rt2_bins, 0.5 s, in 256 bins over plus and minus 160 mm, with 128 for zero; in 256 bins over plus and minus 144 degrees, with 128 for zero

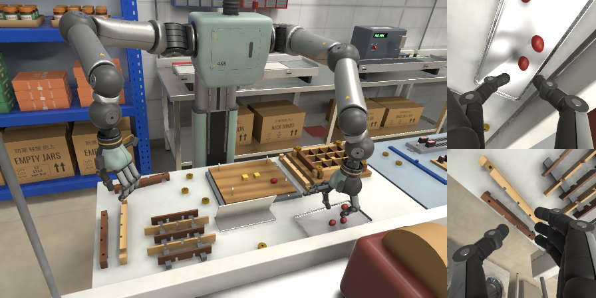R 519 -477 171, 0 0 -100, 64 76 0, 36, tips 0 -27 145, 23 26 147, 0 26 147, -23 26 147. L 671 174 76, -4 -2 -100, 87 49 -5, 32, tips 0 26 145, 23 -102 129, 0 -24 147, -23 -103 129. Base. Camera 1255 -424 713, -82 29 -50, 31 95 4

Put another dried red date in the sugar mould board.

0 128 128 128 128 128 128 183 128 128 128 128 128 128 128 128 128 128 128 128 129 129 125 128 128 128 190 128 128 128 128 128 128 128 128 128 128 128 128 128 128 128
